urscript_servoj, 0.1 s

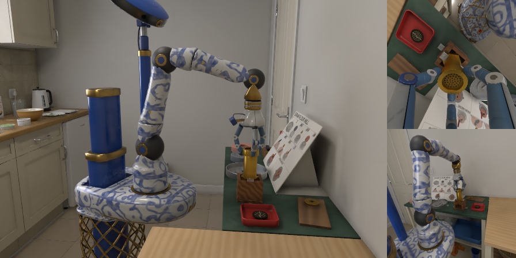R joints -2 6 11 102 -2 72 -107, 441 81 181, 0 0 -100, -50 87 0, 50, tips 0 -30 146, 30 16 146, -30 17 146. Torso joints 458. Base. Camera 716 -934 468, -44 88 -20, 89 45 0
servoj([-0.0285, 0.1076, 0.1997, 1.7835, -0.0267, 1.2572, -1.8605])
rq_move(165)
set_thumb([0.000, -0.030, 0.146])
set_index([0.030, 0.016, 0.146])
set_middle([-0.030, 0.017, 0.146])
set_torso([0.458])
set_base([0.000, 0.000, 0.0000])

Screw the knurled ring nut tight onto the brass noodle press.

servoj([-0.0566, 0.1072, 0.1707, 1.7812, -0.0207, 1.2608, -1.3660])
rq_move(192)
set_thumb([0.000, -0.001, 0.132])
set_index([-0.009, -0.005, 0.123])
set_middle([0.006, -0.004, 0.124])
set_base([0.000, 0.000, 0.0001])
